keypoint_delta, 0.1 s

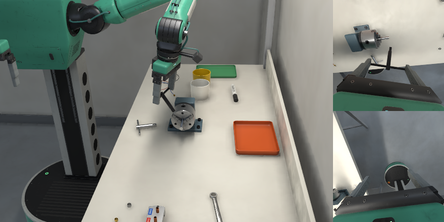R -517 453 1020, 0 100 0, -99 0 13, 110. L -34 553 1101, -14 99 5, -42 -2 -91, 99. Camera 756, -2 49 87, 100 5 0

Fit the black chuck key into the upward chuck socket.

R500500500500500500500500500 L554495512457485528439484514
